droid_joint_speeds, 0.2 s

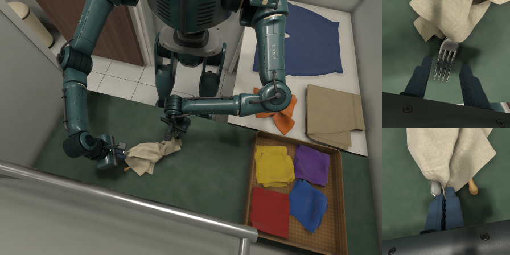R joints 53 25 -51 66 66 -92 -89, 540 -170 839, -9 24 -97, 89 46 3, 2. L joints 68 17 -97 97 68 -80 64, 381 13 814, -1 0 -100, -33 -94 0, 40. Torso joints 421. Base. Camera 638 89 1530, -36 -2 -93, -17 99 5

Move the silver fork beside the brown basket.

[0.00, 0.00, 0.00, 0.00, 0.00, 0.00, 0.00, 1.00, -0.06, -0.04, -0.04, -0.12, -0.05, 0.05, -0.08, 0.64, 0.000, 0.000, 0.000, 0.00]
